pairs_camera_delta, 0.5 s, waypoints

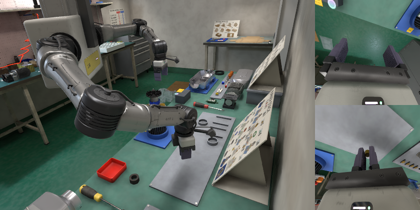R 109 192 794, 9 89 45, 14 43 -89, 13. L 24 -179 1247, 8 89 45, -40 44 -80, 94. Base. Camera 637, -8 -89 -45

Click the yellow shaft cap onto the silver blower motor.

R: position x=-69 y=-167 z=+87 rotation rx=+0.4 ry=+3.7 rz=+2.4 grip=-13 | L: position x=+0 y=+0 z=+0 | base forward=+0 left=+0 turn_left=+0.0
